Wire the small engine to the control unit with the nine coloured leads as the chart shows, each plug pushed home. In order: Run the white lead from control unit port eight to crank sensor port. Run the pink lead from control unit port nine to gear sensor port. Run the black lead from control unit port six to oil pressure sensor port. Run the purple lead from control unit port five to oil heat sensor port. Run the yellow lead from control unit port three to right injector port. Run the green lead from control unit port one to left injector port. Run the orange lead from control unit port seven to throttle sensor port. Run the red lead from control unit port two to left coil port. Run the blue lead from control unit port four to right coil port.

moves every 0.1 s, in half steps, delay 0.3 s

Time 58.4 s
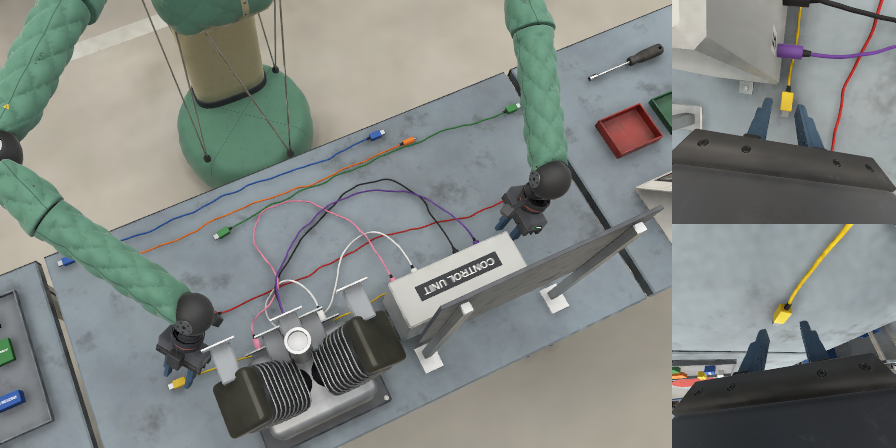C570 R413870293472582450587500452044e331783393 L603870379473593473468518593032e599794518

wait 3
R499502499494506503500 L492508500
R497508497490512505500 L484522499501498501500
R497514497489514506500 L487532499
R494514497490512507500 L494530500
R496520499493508504500 L499518501
R496524502 L497506503
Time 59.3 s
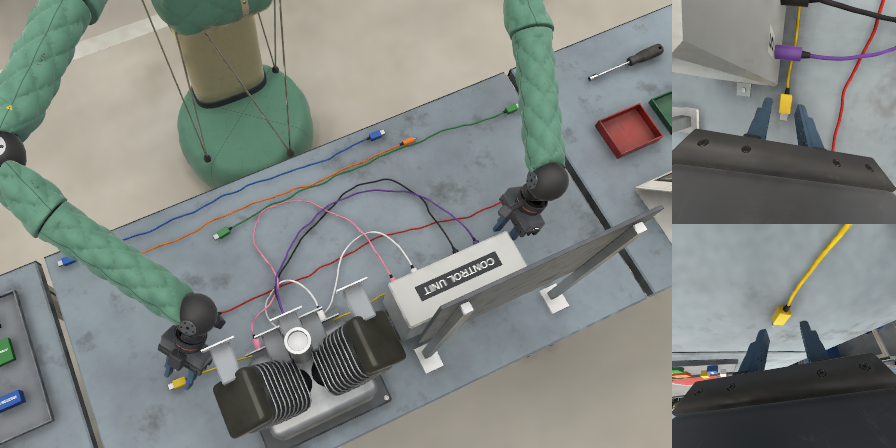C570 R413872293468579448585500447044e334784393 L601874379473593474467517593032e598796517

R497518503 Le486504474
R497506503
R499500501
hold
hold
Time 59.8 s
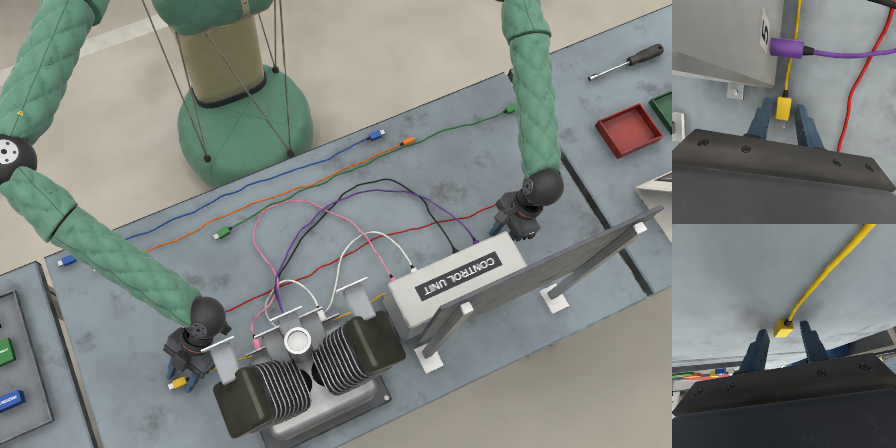C570 R412877292463577447582500443044e337786392 L601878378473593474467517593032e598796517

L499496501500500500468
hold
hold
hold
hold
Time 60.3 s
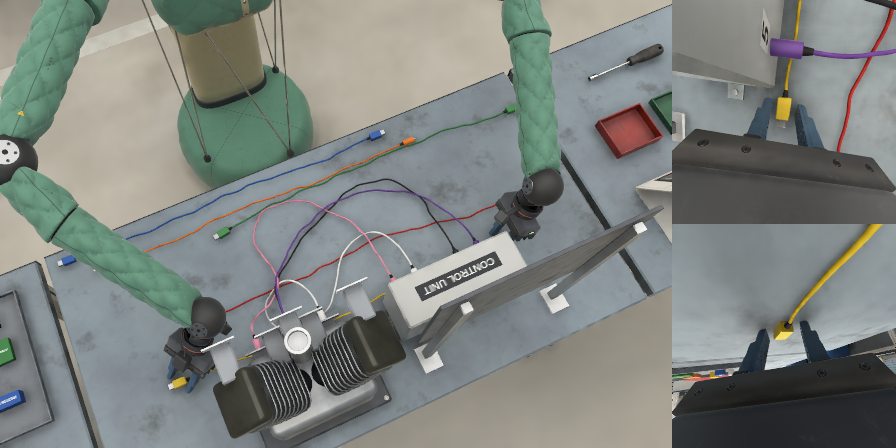C570 R412878292463577447582500443044e337786392 L601878378473593474467517593032e598796517

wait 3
R499496501500500500460
R499496501500500500460
R499498501500500500460
R497498503500500500468
hold
hold
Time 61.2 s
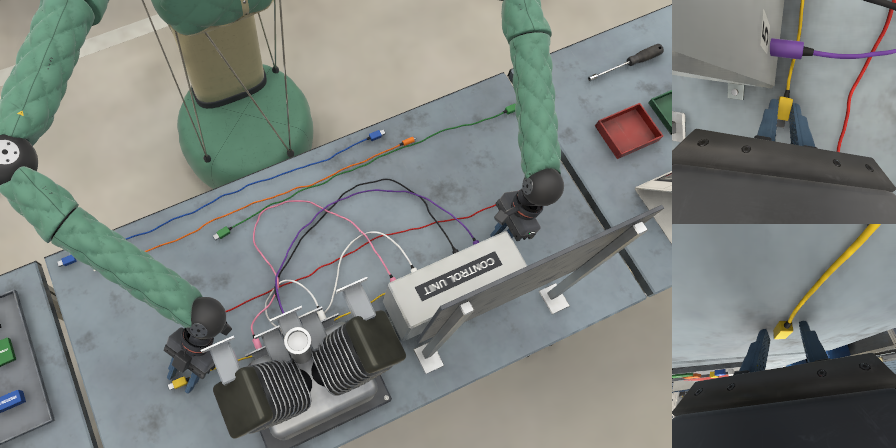C570 R413877292463577447582500443017e337786392 L601877378473593474467517593017e598796517

hold
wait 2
R506490517 L505492510504510501500
R515482536 L509490519511522502500
R525478556 L514488535514530502500
R531482567e515492498 L520490546514534502500
